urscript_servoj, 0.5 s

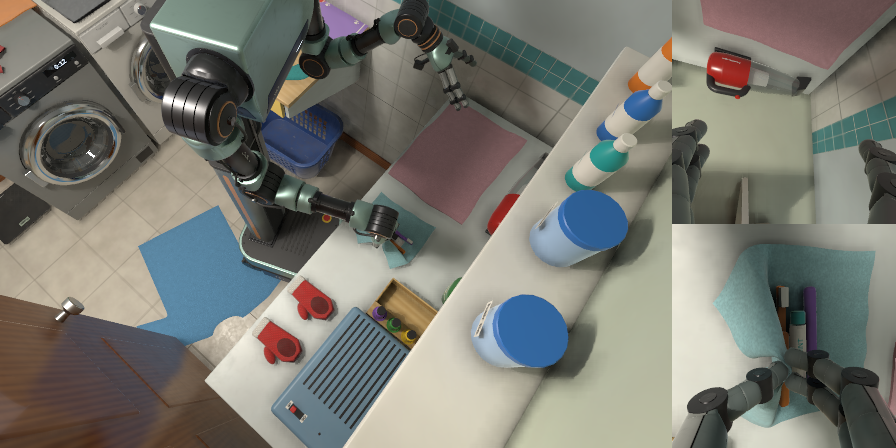R joints 1 -8 91 6 -87 -70, 442 -132 925, 8 24 -97, 33 91 25, 0, tips 0 -5 142, 12 9 145, -12 8 145. L joints -1 1 136 0 -85 -89, 521 241 1218, 76 0 -64, -1 100 0, 126, tips 0 75 145, 12 -74 147, -12 -74 147. Torso joints 938. Base. Camera 433 -559 2033, -12 35 -93, 94 33 0
servoj([0.0148, -0.1434, 1.5899, 0.1015, -1.5224, -1.2287]) # right
rq_move(255) # right
set_thumb([0.000, -0.005, 0.142]) # right
set_index([0.012, 0.009, 0.145]) # right
set_middle([-0.012, 0.008, 0.145]) # right
servoj([-0.0126, 0.0158, 2.3739, 0.0066, -1.4887, -1.5548]) # left
rq_move(0) # left
set_thumb([0.000, 0.075, 0.145]) # left
set_index([0.012, -0.074, 0.147]) # left
set_middle([-0.012, -0.074, 0.147]) # left
set_torso([0.938])
set_base([0.000, 0.000, 0.0000])

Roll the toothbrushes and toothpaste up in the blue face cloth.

servoj([0.0156, -0.1350, 1.5747, 0.0699, -1.5185, -1.2284]) # right
set_thumb([0.000, 0.013, 0.132]) # right
set_index([0.012, -0.008, 0.137]) # right
set_middle([-0.012, -0.008, 0.138]) # right
set_base([0.000, 0.000, 0.0001])
